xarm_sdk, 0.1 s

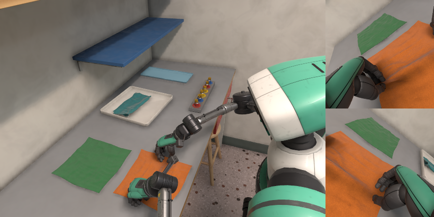R 515 -108 16, 1 11 -99, 100 5 2, 15, tips 15 31 125, 21 62 126, 4 60 125, -13 62 122, -27 64 109. L 515 89 15, 3 -11 -99, -100 8 -4, 2, tips 15 -39 123, 21 -54 125, 4 -57 124, -12 -51 122, -27 -53 109. Base. Camera 213 526 760, 35 -75 -56, -92 -40 -5
right.set_servo_cartesian([514.5, -108.4, 16.2, 179.1, -6.4, 93.2])
right.set_gripper_position(130)
right.move_thumb(15.0, 31.4, 124.7)
right.move_index(20.7, 61.9, 125.7)
right.move_middle(3.6, 60.2, 125.2)
right.move_ring(-12.6, 62.2, 121.8)
right.move_little(-27.1, 64.1, 109.4)
left.set_servo_cartesian([514.6, 89.2, 15.0, -177.7, -6.3, -94.6])
left.set_gripper_position(13)
left.move_thumb(15.4, -39.3, 123.4)
left.move_index(21.4, -54.2, 125.0)
left.move_middle(4.1, -57.3, 124.5)
left.move_ring(-12.3, -51.0, 121.9)
left.move_little(-27.3, -53.2, 109.4)
base.move(0.0, 0.0, 0.0)

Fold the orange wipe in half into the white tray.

right.set_servo_cartesian([514.8, -108.9, 17.3, 179.3, -6.4, 93.1])
right.set_gripper_position(154)
right.move_thumb(15.1, 30.5, 124.7)
right.move_index(20.7, 62.5, 125.0)
right.move_middle(3.4, 65.8, 127.2)
right.move_ring(-12.6, 63.7, 121.8)
right.move_little(-27.1, 66.1, 109.4)
left.set_servo_cartesian([514.8, 89.2, 13.5, -177.8, -6.3, -94.6])
left.set_gripper_position(20)
left.move_thumb(15.4, -38.8, 123.4)
left.move_index(21.2, -52.8, 124.3)
left.move_middle(4.0, -57.7, 124.9)
left.move_ring(-12.2, -50.9, 121.9)
left.move_little(-27.5, -53.4, 109.4)
